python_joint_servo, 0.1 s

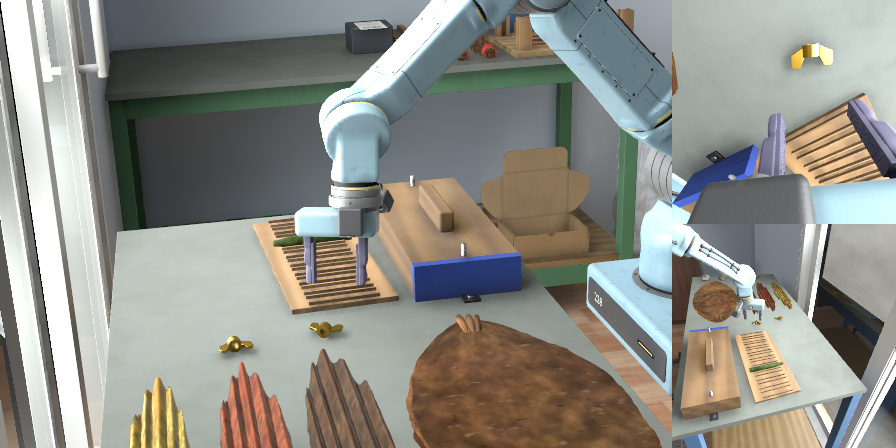R joints -4 35 14 92 -14 55 -70, 601 158 66, 6 17 -98, 94 -34 0, 55. Torso joints 397. Camera 813 1495 627, -13 -93 -34, -99 16 -5
arm.servo_j([-0.067, 0.618, 0.249, 1.610, -0.248, 0.965, -1.216])
arm.gripper.move(0.055)
torso.move(0.397)

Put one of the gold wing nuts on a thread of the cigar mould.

arm.servo_j([-0.110, 0.683, 0.240, 1.541, -0.235, 0.934, -1.153])
